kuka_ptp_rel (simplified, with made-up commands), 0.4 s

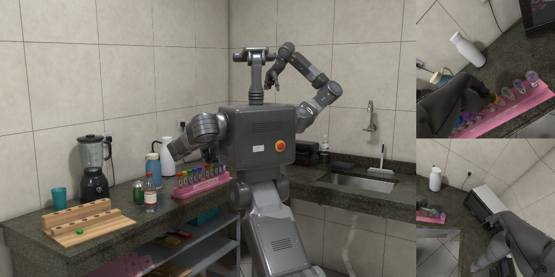R joints 126 64 -72 102 -88 106 -142, 389 -330 539, 0 0 -100, 100 0 0, 96, tips 15 -12 123, 21 106 124, 4 106 125, -13 107 122, -28 104 102. L joints 63 5 -71 85 21 -103 89, 518 -18 139, 3 -1 -100, -90 -43 -2, 0, tips 16 -45 123, 23 -51 125, 7 -48 124, -10 -41 58, -21 -40 53. Torso joints 331. Base. Camera -1383 804 681, 90 -39 -19, -40 -92 -1

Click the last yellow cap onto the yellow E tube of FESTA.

R: PTP_REL {A1 0.11, A2 0.07, A3 0.07, A4 0.14, A5 0.09, A6 0.11, A7 0.09}
L: PTP_REL {A1 1.57, A2 -0.52, A3 1.30, A4 0.37, A5 0.90, A6 -1.82, A7 -0.94}
L: GRIP(0.1)
L: SET_thumb({thumb_x -3.3, thumb_y 32.1, thumb_z 13.6})
L: SET_index({index_x 3.8, index_y -20.9, index_z 5.9})
L: SET_middle({middle_x 2.7, middle_y -22.0, middle_z 7.2})
L: SET_ring({ring_x 0.1, ring_y -0.3, ring_z 0.3})
L: SET_little({little_x 0.6, little_y 1.0, little_z 3.8})
